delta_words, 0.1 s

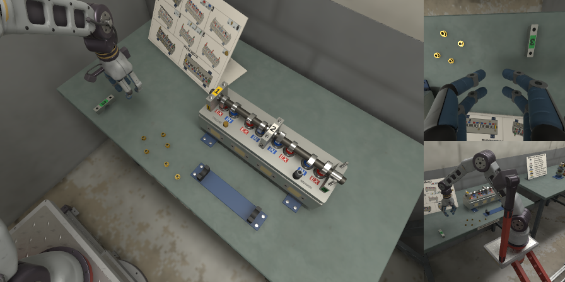R -284 630 488, 1 100 0, -76 1 65, 28, tips 18 -22 146, 18 22 146, -18 22 146, -18 -22 146. Base. Camera 1639, -1 91 42, 100 1 0

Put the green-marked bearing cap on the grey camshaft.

R left 58 down 22 away 9 tipaway 0 close 1t500500500i500500500m500500500r500500500
